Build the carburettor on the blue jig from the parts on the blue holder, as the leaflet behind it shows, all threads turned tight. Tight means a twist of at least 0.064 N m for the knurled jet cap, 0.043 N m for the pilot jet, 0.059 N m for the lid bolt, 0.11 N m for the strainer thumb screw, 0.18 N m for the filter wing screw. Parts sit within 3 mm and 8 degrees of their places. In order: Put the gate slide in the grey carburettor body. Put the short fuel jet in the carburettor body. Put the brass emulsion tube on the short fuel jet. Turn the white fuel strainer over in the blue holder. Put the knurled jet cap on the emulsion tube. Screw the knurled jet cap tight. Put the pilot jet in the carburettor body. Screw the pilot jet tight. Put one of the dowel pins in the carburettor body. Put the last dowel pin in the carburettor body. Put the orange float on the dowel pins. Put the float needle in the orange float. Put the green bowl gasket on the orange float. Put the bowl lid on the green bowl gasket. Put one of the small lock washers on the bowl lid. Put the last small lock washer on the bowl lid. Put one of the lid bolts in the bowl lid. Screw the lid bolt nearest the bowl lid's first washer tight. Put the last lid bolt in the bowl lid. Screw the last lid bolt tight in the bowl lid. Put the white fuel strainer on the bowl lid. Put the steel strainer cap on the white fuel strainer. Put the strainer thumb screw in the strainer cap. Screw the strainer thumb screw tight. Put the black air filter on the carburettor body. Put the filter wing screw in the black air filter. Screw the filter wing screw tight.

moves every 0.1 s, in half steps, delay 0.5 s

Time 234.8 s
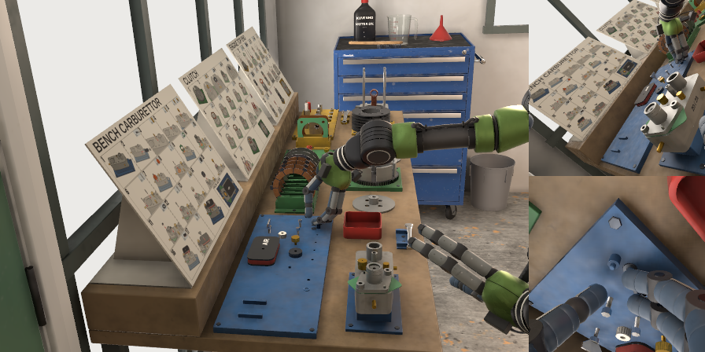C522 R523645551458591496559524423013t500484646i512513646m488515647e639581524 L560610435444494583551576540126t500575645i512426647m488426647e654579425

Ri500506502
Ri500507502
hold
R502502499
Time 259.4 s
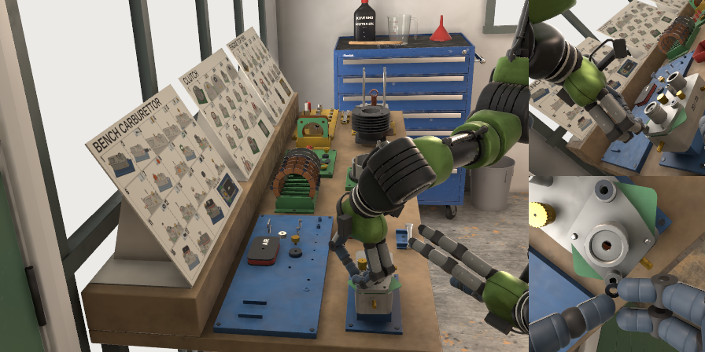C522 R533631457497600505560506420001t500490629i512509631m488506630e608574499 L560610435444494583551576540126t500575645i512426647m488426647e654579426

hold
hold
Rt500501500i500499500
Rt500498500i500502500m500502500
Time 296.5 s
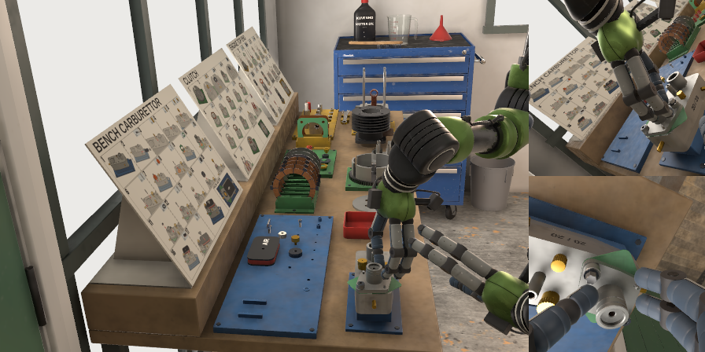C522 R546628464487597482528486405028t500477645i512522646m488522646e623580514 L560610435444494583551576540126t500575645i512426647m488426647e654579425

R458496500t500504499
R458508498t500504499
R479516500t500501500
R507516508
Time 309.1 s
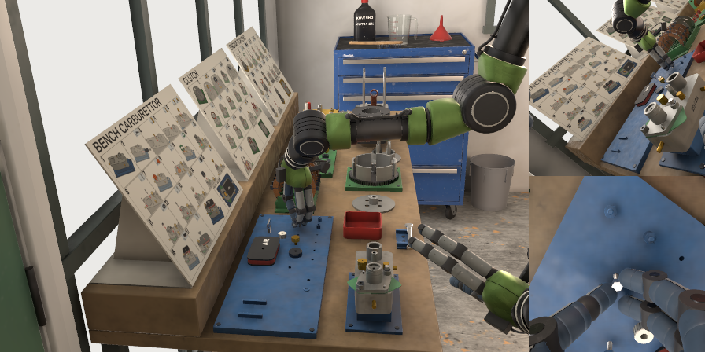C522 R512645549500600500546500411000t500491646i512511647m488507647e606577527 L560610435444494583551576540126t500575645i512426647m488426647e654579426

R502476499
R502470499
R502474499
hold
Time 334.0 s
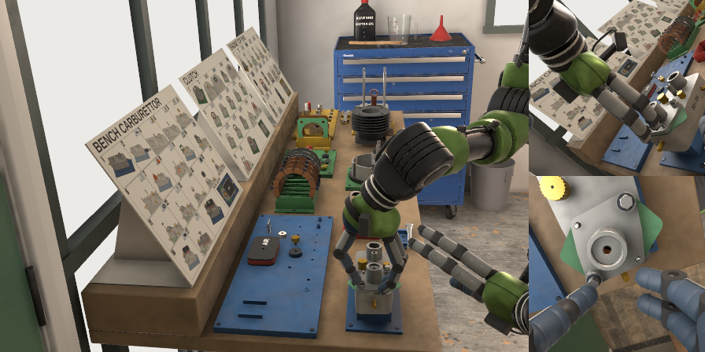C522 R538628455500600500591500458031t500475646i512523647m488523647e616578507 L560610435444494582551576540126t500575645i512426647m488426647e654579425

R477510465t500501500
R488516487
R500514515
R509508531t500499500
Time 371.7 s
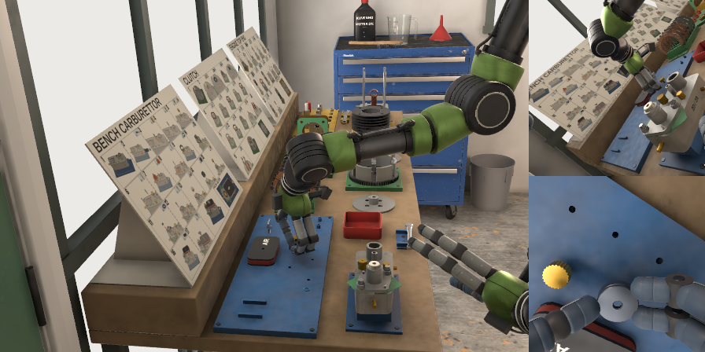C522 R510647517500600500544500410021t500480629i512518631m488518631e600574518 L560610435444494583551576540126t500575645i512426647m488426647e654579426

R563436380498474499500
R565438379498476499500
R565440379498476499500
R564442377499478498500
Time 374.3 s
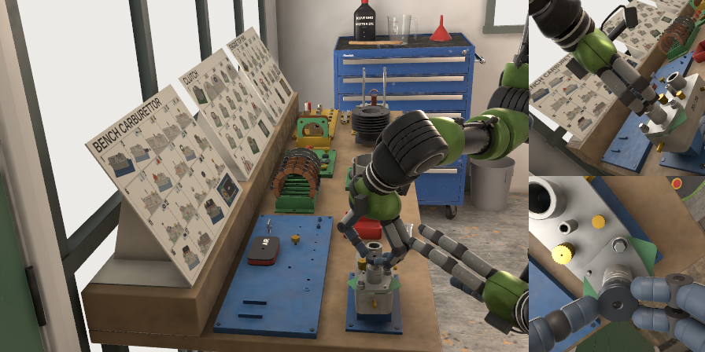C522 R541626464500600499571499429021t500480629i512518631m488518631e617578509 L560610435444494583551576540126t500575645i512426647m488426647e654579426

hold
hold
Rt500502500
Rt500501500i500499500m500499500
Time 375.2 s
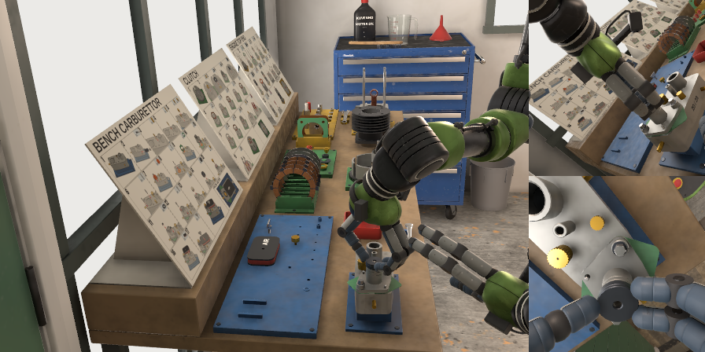C522 R541628464500600499571499429021t500480629i512518631m488518631e617578509 L560610435444494583551576540126t500575645i512426647m488426647e654579426

Rt500497500i500504500
hold
hold
hold
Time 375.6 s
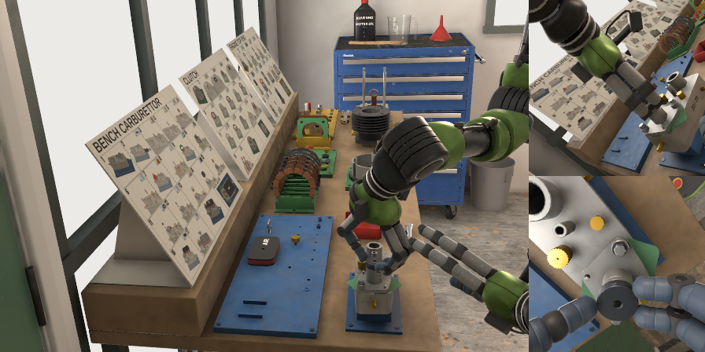C522 R541628464500600499571499429025t500477629i512520631m488519631e617578509 L560610435444494583551576540126t500575645i512426647m488426647e654579426

R502492501
R501482504
R496462514
R489446526
R483448540501500502500
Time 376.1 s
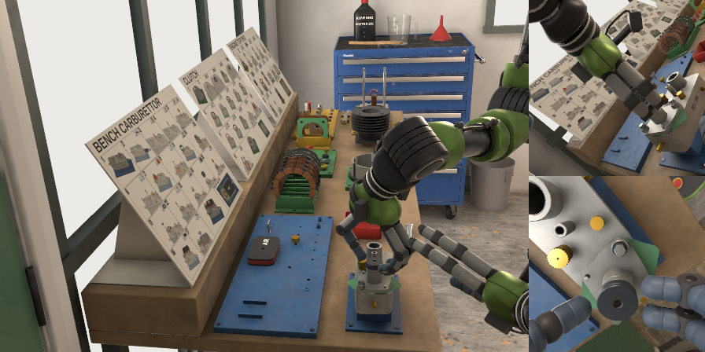C522 R541628464500600499571499429035t500474629i512525631m488525631e617578509 L560610435444494583551576540126t500575645i512426647m488426647e654579426

R481460549
R485478542
hold
hold
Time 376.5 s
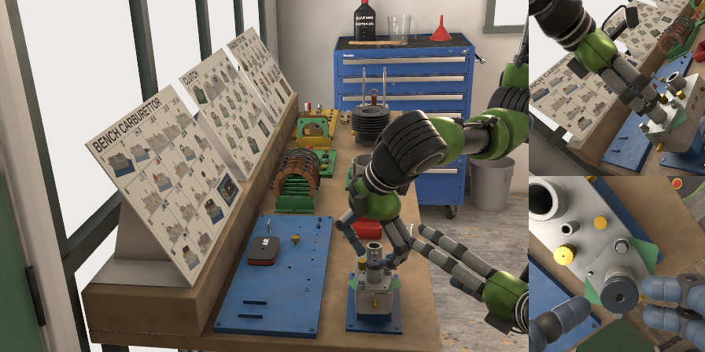C522 R540624465500600499571499429035t500474629i512525631m488525631e617578509 L560610435444494583551576540126t500575645i512426647m488426647e654579426

hold
hold
Rt500500501
Rt500494507i500506506m500506506
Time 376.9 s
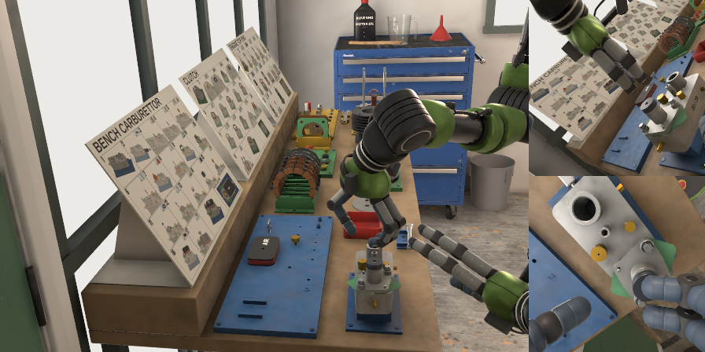C522 R537619471500600499571500429035t500473629i512525631m488525631e617578511 L560610435444494583551576540126t500575645i512426647m488426647e654579426

Rt500479515i500521514m500521514
Rt500462516i500538516m500538516
Rt500461511i500541510m500541510
hold
Rt500487499i500514499m500514499
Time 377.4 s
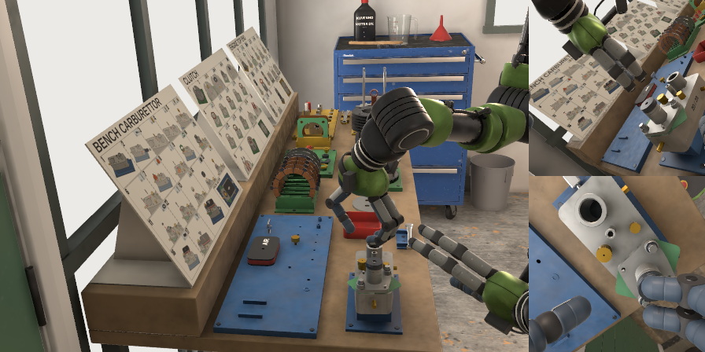C522 R537618472500600500571500429037t500472631i512526632m488526632e617579511 L560610435444494583551576540126t500575645i512426647m488426647e654579426

Rt500494498
hold
R501498504t500502499i500496500m500496500
R499498511t500511500i500488500m500488500
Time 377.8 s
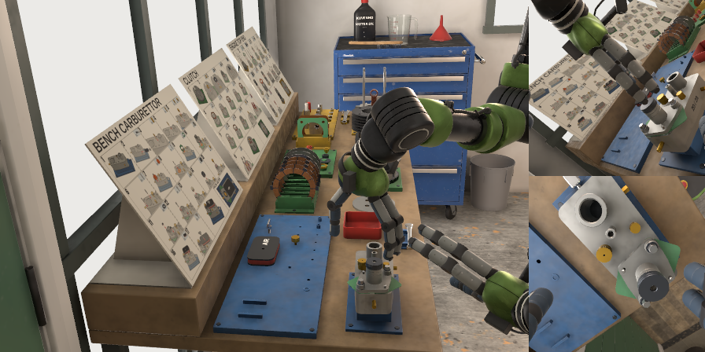C522 R537618472500600500571500429115t500434647i512566648m488566648e617578511 L560610435444494583551576540126t500575645i512426647m488426647e654579425

R493498519t500512500
R487502533500502500500t500511499i500490499m500490499
R481504543500504500500t500511499i500490499m500490499
R479508550t500511500i500489500m500489500
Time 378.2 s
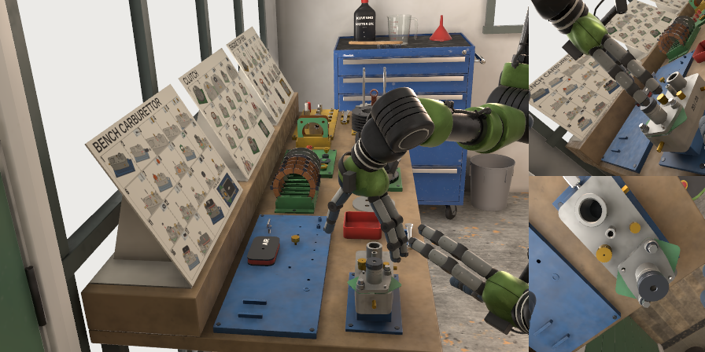C522 R537618472500600500571500429126t500426646i512574647m488574647e617578511 L560610435444494583551576540126t500575645i512426647m488426647e654579425

R480510552500504500500t500512500i500488500m500488500
R480510552502504499500t500513500i500487500m500487500
R478512552502506499500t500512500i500488500m500488500
R478512552t500512500i500488500m500488500
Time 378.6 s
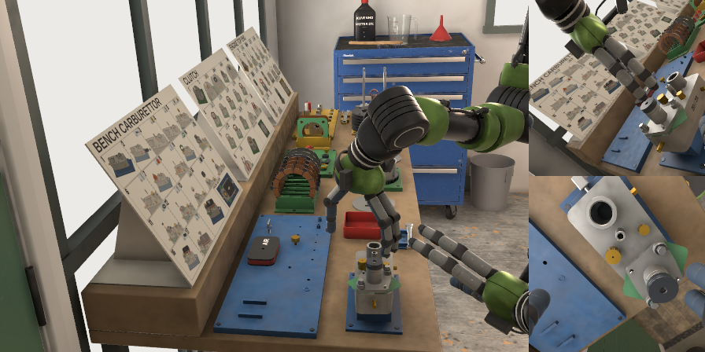C522 R535618475500600500570500429104t500439646i512560647m488560647e617579511 L560610435444494583551576540126t500575645i512426647m488426647e654579426

R478512552501506502500t500512500i500488500m500488500
R478512554501506502500t500512500i500488500m500488500
R478512554501506502500t500512500i500488500m500488500
R478512554500506500500t500512500i500488500m500488500
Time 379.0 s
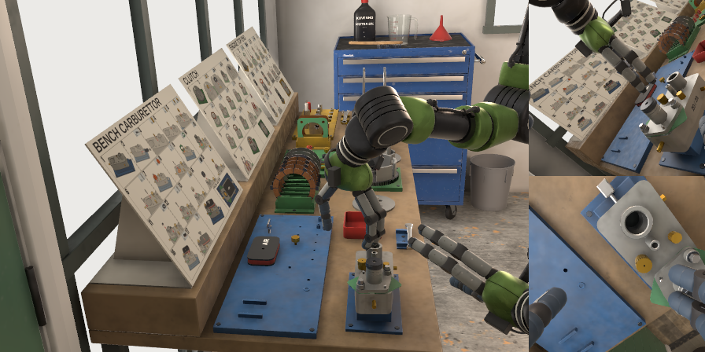C522 R532620482500600500569500427076t500453645i512546646m488546646e617579513 L560610435444494583551576540126t500575645i512426647m488426647e654579426

R478514552500506500500t500502500i500498500m500498500
R480514552500506500500t500506498i500496499m500496499
R479514550t500501500i500499500m500499500
R480514552501506502500t500505499i500496499m500496499
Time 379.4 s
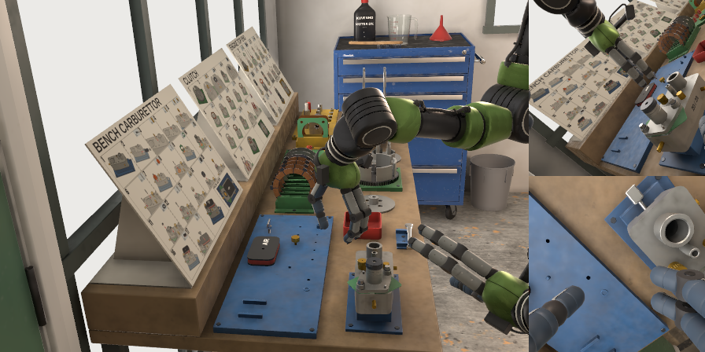C522 R528622490500600500566500425048t500467646i512533647m488533647e616579515 L560610435444494583551576540126t500575645i512426647m488426647e654579426

R477514550501506502500t500505499i500496499m500496499
R478516552t500499500i500501500m500501500
R478516552500506500500t500501500i500498500m500499500
R478516552t500498501i500499501m500499501
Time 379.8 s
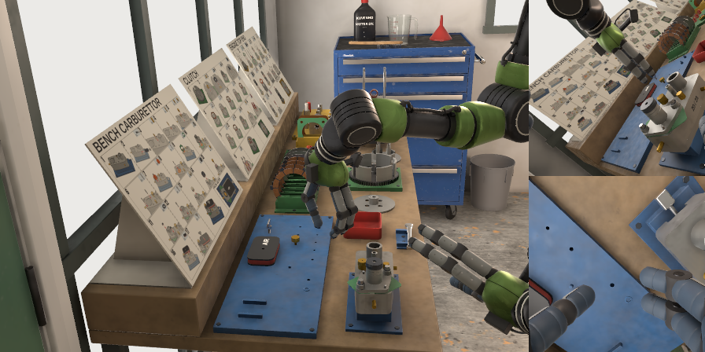C522 R524624498500600500564500423033t500475645i512526646m488526646e615579516 L560610435444494583551576540126t500575645i512426647m488426647e654579426

R478516552500506500500t500501500i500499500m500499500
R479518550t500504499i500498499m500497499
R479518550501506502500t500500501i500499500m500499500
R479520550t500501500i500499500m500499500
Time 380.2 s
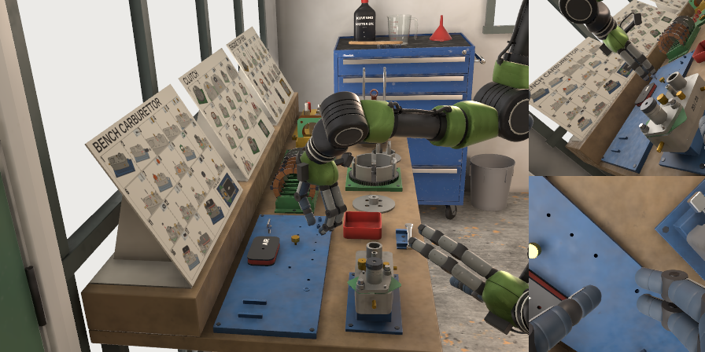C522 R520627506500600500562500421028t500478644i512523646m488523646e614579518 L560610435444494583551576540126t500575645i512426647m488426647e654579426

R479520550501504502500t500502500i500497500m500497500
R479520550500504500500t500498501i500500501m500500501
R480522547t500498501i500501501
R480526547
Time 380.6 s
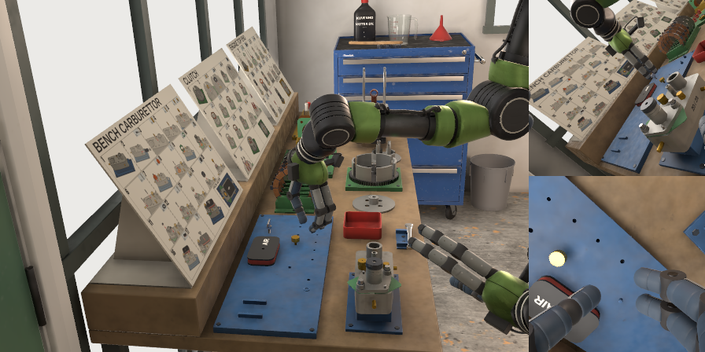C522 R517630514500600500560500420025t500480644i512521646m488521646e611578519 L560610435444494583551576540126t500575645i512426647m488426647e654579426

R484528544
R487528535
R490524524
hold
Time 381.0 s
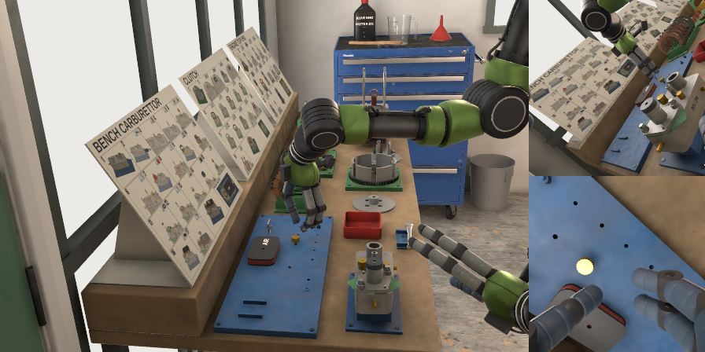C522 R513633522500600500558500418024t500479645i512520646m488520646e609578520 L560610435444494583551576540126t500575645i512426647m488426647e654579426

hold
hold
hold
R502512501
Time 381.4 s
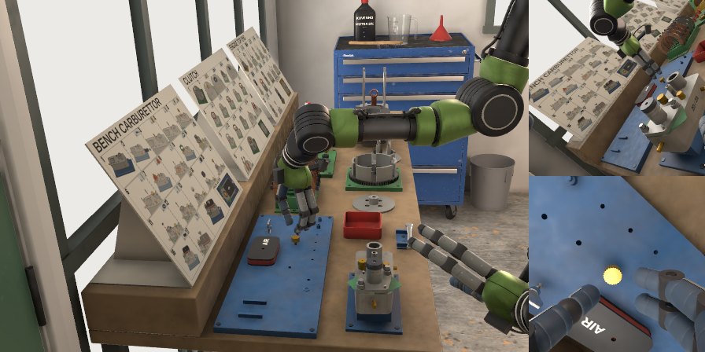C522 R510638528500600500557499418026t500478646i512521647m488521647e606577522 L560610435444494583551576540126t500575645i512426647m488426647e654579426

R502522501
R502530501502502499500
R502530499
R502526499
R502520499501500502500
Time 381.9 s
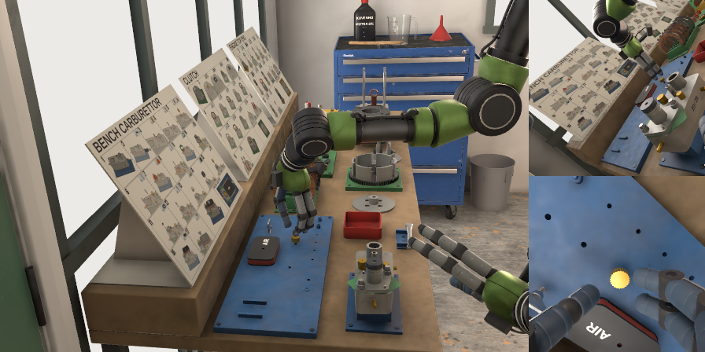C522 R509639529500600500557500418026t500478646i512521647m488521647e605576522 L560610435444494583551576540126t500575645i512426647m488426647e654579426

hold
hold
hold
Rt500505500i500495500m500495500
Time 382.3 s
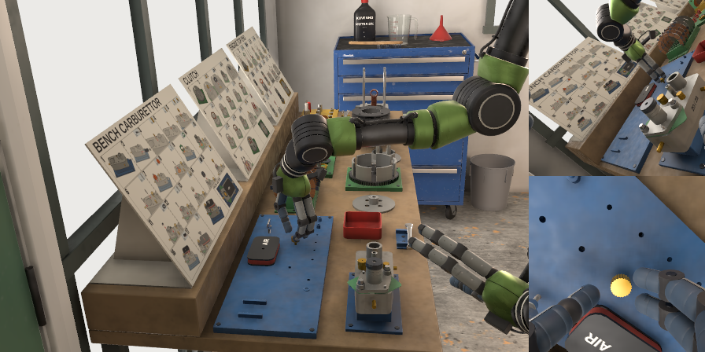C522 R509643529500600500557500418026t500478646i512521647m488521647e605576522 L560610435444494583551576540126t500575645i512426647m488426647e654579426

Rt500506500
Ri500495500m500494500
Rt500506500i500494500m500494500
Rt500506500i500495500m500494500
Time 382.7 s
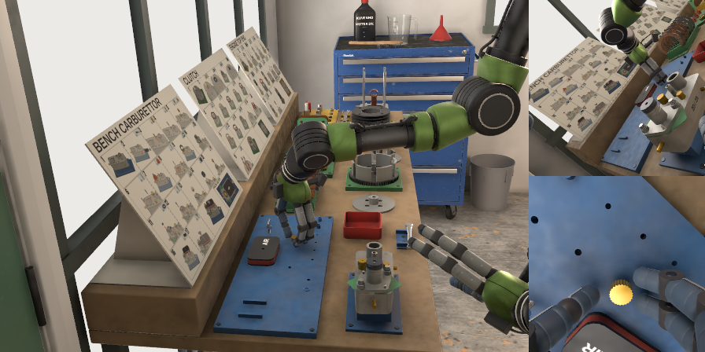C522 R509646529500600501557501418026t500478646i512521647m488521647e605576522 L560610435444494583551576540126t500575645i512426647m488426647e654579426

Rt500506500i500494500m500494500
Rt500501500i500494500m500494500
Rt500504498i500497498m500497498
Rt500507496i500495497m500495497
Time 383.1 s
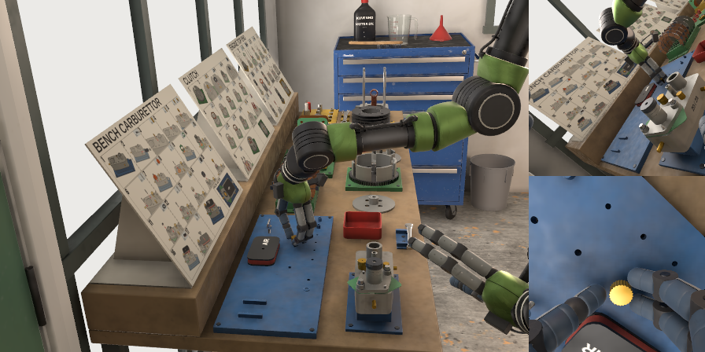C522 R509646529500600501557501418016t500483646i512517647m488516647e605576522 L560610435444494583551576540126t500575645i512426647m488426647e654579426

Rt500511495i500494497m500495497
hold
R502492499t500508497m500494498
R502486499i500493497m500493497
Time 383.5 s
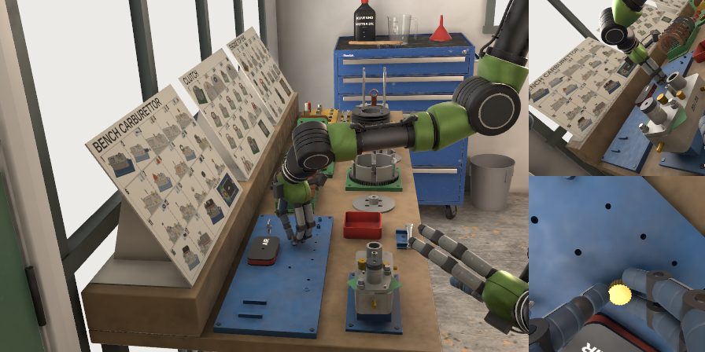C522 R509646529500600501557501418009t500486646i512512648m488512648e605576522 L560610435444494583551576540126t500575645i512426647m488426647e654579426

R502476499
R502472499
R502476499
R502484499
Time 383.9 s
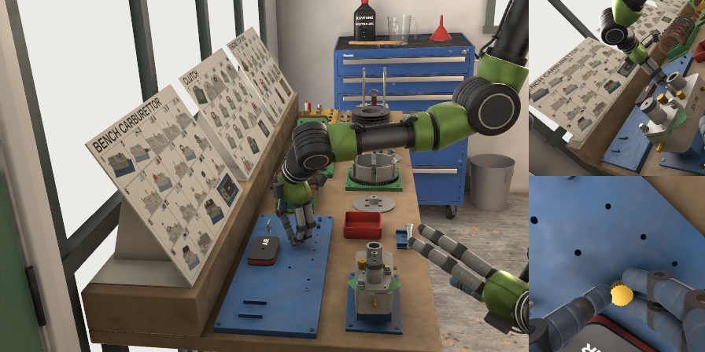C522 R509646529500600501557501418007t500488645i512513647m488512647e605576522 L560610435444494583551576540126t500575645i512426647m488426647e654579426

hold
hold
hold
R511486482
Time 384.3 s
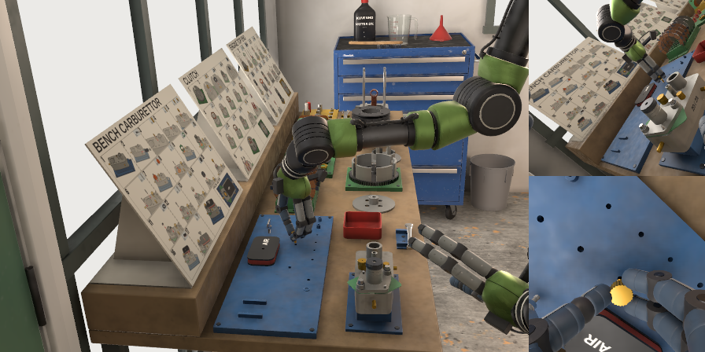C522 R509642529499600501557501418007t500488645i512513646m488512646e605576522 L560610435444494583551576540126t500575645i512426647m488426647e654579426

R519472459500498500500
R533458428499494498500
R541446405499490498500
R549442388498486499500
R552440379498484499500
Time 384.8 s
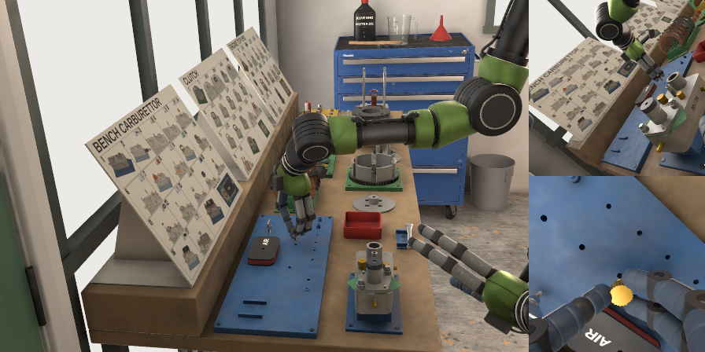C522 R510641529500600501557501418007t500488645i512513646m488512646e605576522 L560610435444494583551576540126t500575645i512426647m488426647e654579426

R554442376498482499500
R554442376498482499500
R554444376497482497500
R554444376497484497500
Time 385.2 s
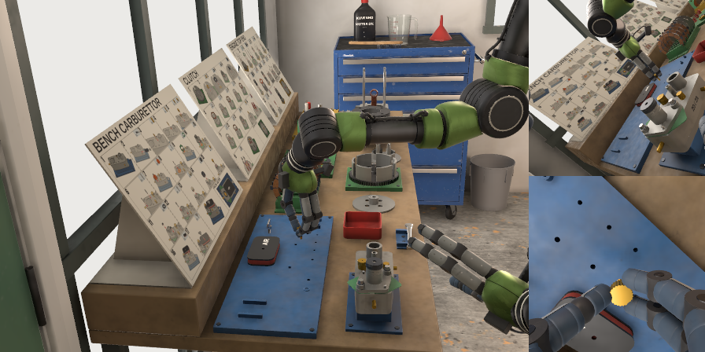C522 R513636521500600501559501419007t500488645i512513646m488512646e609577520 L560610435444494583551576540126t500575645i512426647m488426647e654579426

R556444376497484497500
R555444374498484499500
R555446374498486499500
R554450376498488499500
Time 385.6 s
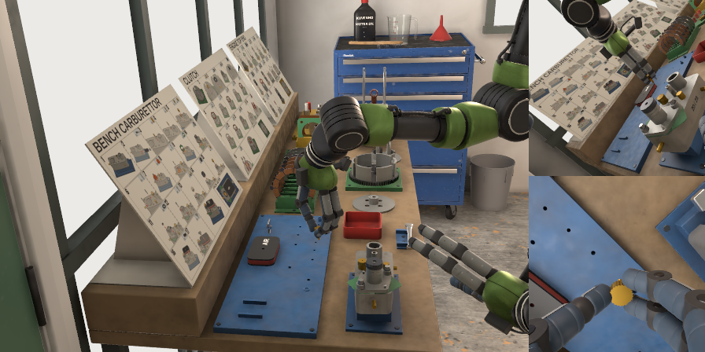C522 R521627502500600500566500425007t500488645i512513646m488512646e614579517 L560610435444494583551576540126t500575645i512426647m488426647e654579426

R547462395498490499500
R537474419499494498500
R523484450
hold
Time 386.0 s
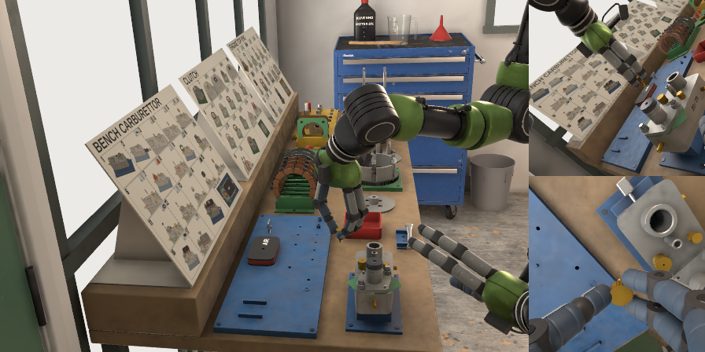C522 R530619482501600499572499431007t500488645i512513646m488512646e615578513 L560610435444494583551576540126t500575645i512426647m488426647e654579426

hold
hold
hold
R506510507
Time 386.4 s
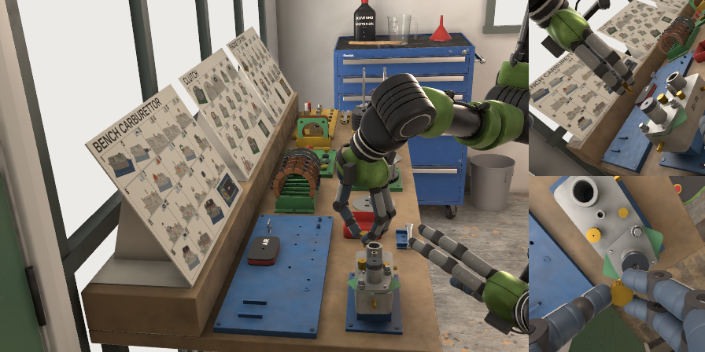C522 R537612465501600499576498435007t500488645i512513646m488512646e614577507 L560610435444494583551576540126t500575645i512426647m488426647e654579426

R509520510498500501500
R515528515
R515530516
R512526513
